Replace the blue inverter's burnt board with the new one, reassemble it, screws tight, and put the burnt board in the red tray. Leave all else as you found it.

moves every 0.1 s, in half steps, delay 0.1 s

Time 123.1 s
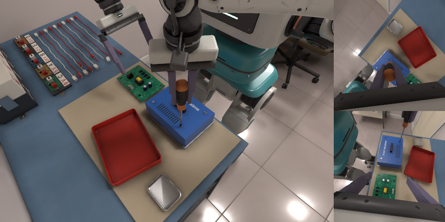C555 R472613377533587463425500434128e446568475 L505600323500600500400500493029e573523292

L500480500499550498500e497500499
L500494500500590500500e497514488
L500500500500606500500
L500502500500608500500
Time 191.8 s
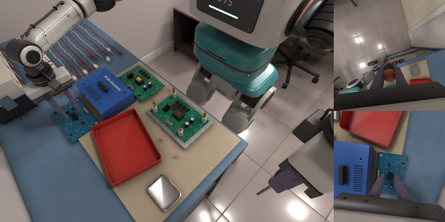C555 R406640347500600500425499434036e444568412 L549593269500600501414501448029e621539283

R596466491501500497500e493470525
R605474491
R607480491
R607484491
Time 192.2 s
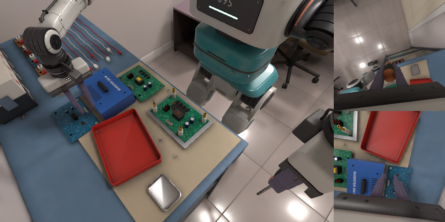C555 R426632345499600500425499434030e442561418 L549593269500600501414501448029e621539283

R607486491
R609490490
R609492490e509488476
R607492491e511488471
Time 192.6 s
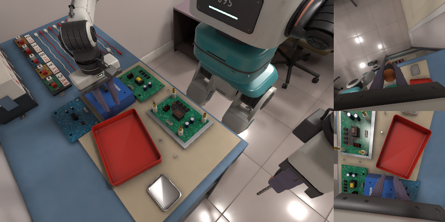C555 R450629342499600500425499434030e442560417 L549593269500600501414501448029e621539283

R607494491e515490465
R607496491e519490459
R607496491
R609498490
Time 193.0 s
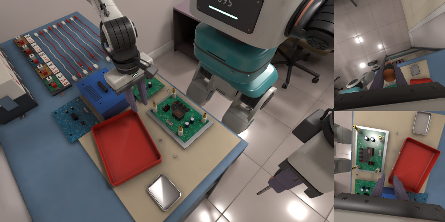C555 R471627340499600500425500434030e446557409 L549593269501600501414501448029e621539283

R607500491
R607502491
R607502491
R606504489e549492442
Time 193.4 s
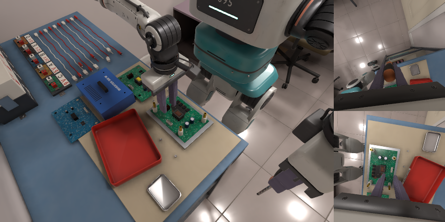C555 R498627338500600500425500434030e453556397 L549593269501600500414501448029e621539283

R604508489
R593514492
R574518494
R540516496
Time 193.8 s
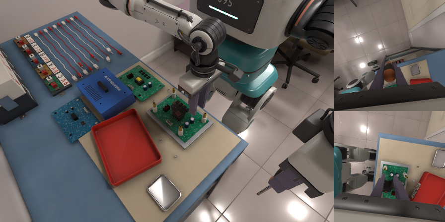C555 R521629335500600500425500434030e464555384 L549593269500600500414501448029e621539283

R513512499
R500508500
R498506501
hold
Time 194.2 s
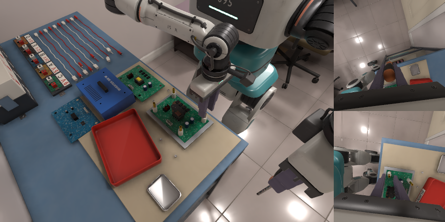C555 R526632335500600500425500434030e468557381 L549593269500600500414501448029e621539283

hold
hold
R500508500500502500500
R500518500
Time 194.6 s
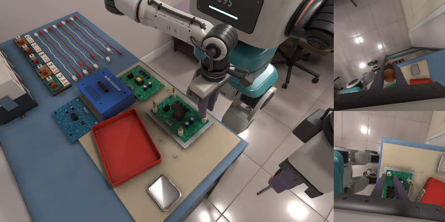C555 R526632335500600500425500434030e467557381 L549593269500600500414501448029e621539283

R501530502
R500540500
R500542500
R500536500
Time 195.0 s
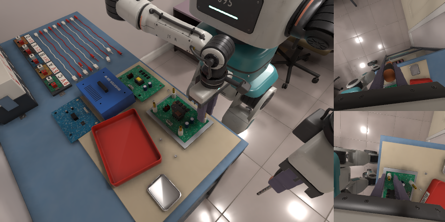C555 R526640335500600500425500434030e467561381 L549593269500600500414501448029e621539283

R500520500
hold
R500500500
R500500500500500500470
hold
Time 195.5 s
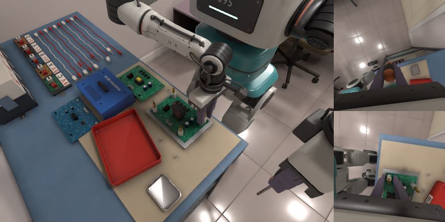C555 R526643335500600500425500434030e468563380 L549593269500600500414501448029e621539283

hold
hold
hold
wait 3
R500488500
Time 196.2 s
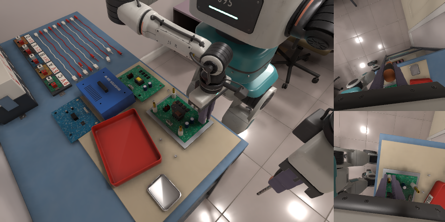C555 R526643335500600500425500434016e468563380 L549593269500600500414501448029e621539283

R500474500e501476502
R500458500e503472501
R500444500e500470504
R500438500
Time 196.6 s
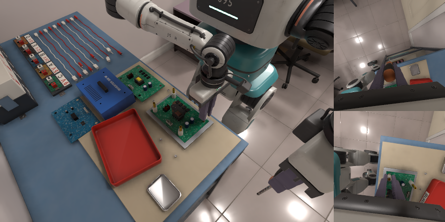C555 R526636335500600500424500434016e468560381 L549593269500600500414501448029e621539283

R497440497
R476452480
R455470461
R439492446
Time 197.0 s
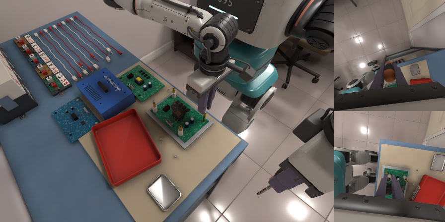C555 R524625333500600500425500434016e467554382 L549593269500600500414501448029e621539283

R431510436
R426524436e502516495
R430536439e504520494
R436548443e510530487
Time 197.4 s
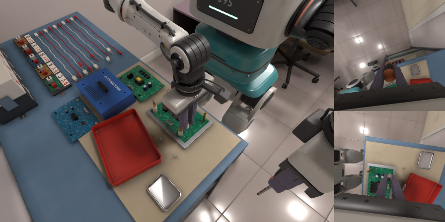C555 R507627319501600501424501434016e467557382 L549593269500600500414501448029e621539283

R445560450e513534485
R463566464
R478564479
R492544491
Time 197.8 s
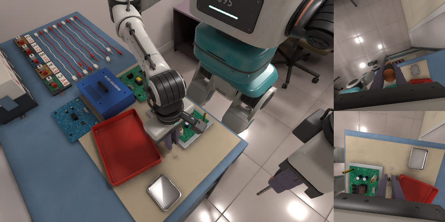C555 R497640309501600501425501434016e469564379 L549593269500600500414501448029e621539283

R498522496
R500508500
R500504500
R500502500
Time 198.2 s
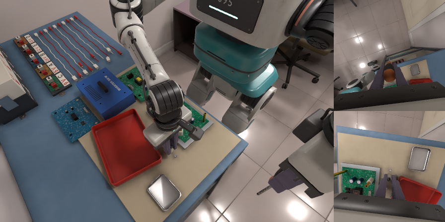C555 R496645309500600500425500434016e470568378 L549593269500600500414501448029e621539283

hold
hold
R501504502500498500500
R503510501
R503516501
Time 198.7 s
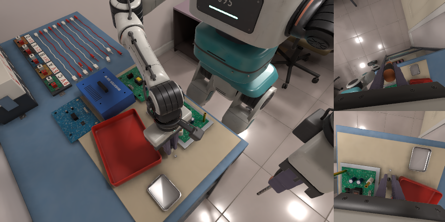C555 R496646309500600500425500434016e470568378 L549593269500600500414501448029e621539283

R500518500500500500514
hold
R500502500
hold
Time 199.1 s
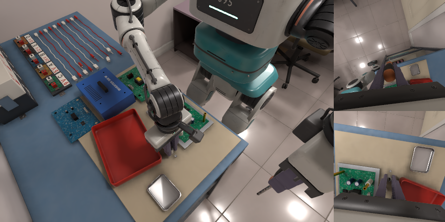C555 R496648309500600500425500434016e470570378 L549593269500600500414501448029e621539283

hold
hold
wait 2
R500492500
R500482500
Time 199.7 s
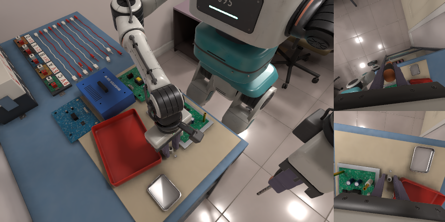C555 R496649309500600500425500434030e470570378 L549593269500600500414501448029e621539283

R500468500
R501454502
R507444510
R515440524e485460515
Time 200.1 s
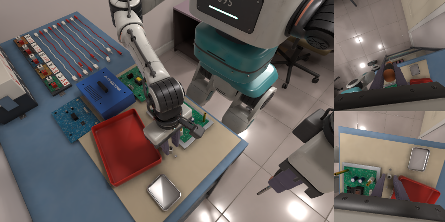C555 R496642309500600500425500434030e469567379 L549593269500600501414501448029e621539283

R525444542e478460520
R533456556e475468524
R532482554
R525506543
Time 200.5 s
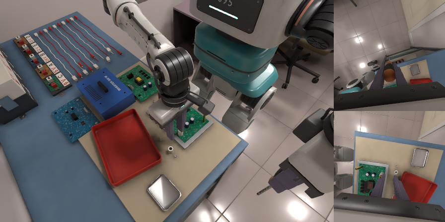C555 R500631316500600499425500434030e465558383 L549593269500600501414501448029e621539283

R515516524
R505514507
R500508500
R500504500500500500500
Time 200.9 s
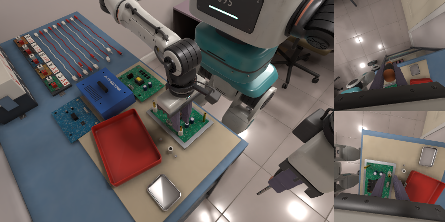C555 R505632323500600500425500434030e463559385 L549593269500600501414501448029e621539283

R500502500
hold
hold
R502508499
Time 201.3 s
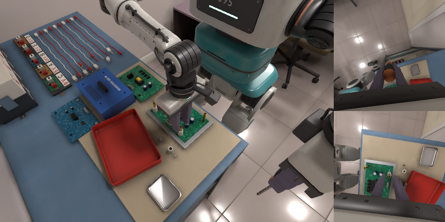C555 R505632323500600500425500434030e463559385 L549593269500600500414501448029e621539283

R502518499
R499532498
R499542498
R500540500
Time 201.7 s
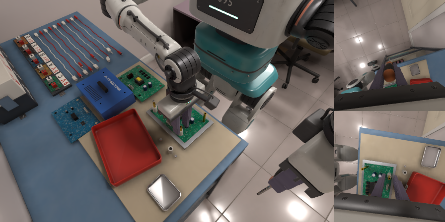C555 R505636323500600500425500434030e463562385 L549593269500600500414501448029e621539283

R500532500
R501520502
hold
R500500500
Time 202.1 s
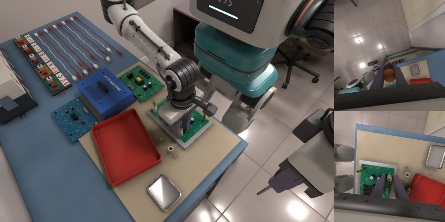C555 R505644323500600500425500434030e463566384 L549593269500600500414501448029e621539283

R499500498500500500470
hold
hold
hold
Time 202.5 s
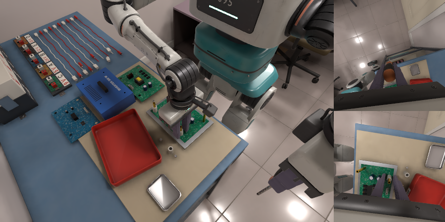C555 R505644323500600500425500434018e463566384 L549593269500600500414501448029e621539283

hold
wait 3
R500488500e502484499
R500474500e502478499
R501456502
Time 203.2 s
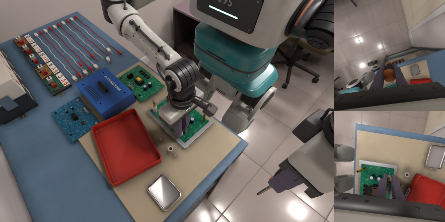C555 R505643323500600500425500434016e463564384 L549593269500600501414501448029e621539283

R500444500
R500438500
R497442499
R479466487
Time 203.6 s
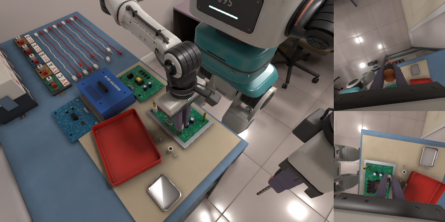C555 R505631323500600500425500434016e463559385 L549593269500600500414501448029e621539283

R460498474
R452534469
R452558469
R463562475e505528491
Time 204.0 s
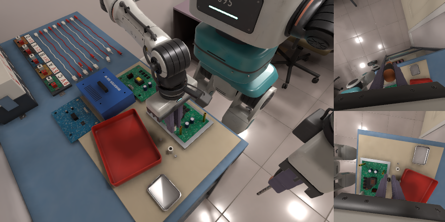C555 R498630318500600500425501434016e463559385 L549593269500600500414501448029e621539283

R477556482
R488540492
R496524500
R500510500
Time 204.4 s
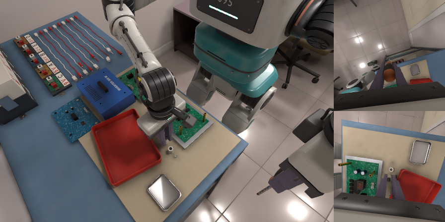C555 R492641314500600500425500434016e464566383 L549593269500600500414501448029e621539283

R500504500
hold
hold
hold
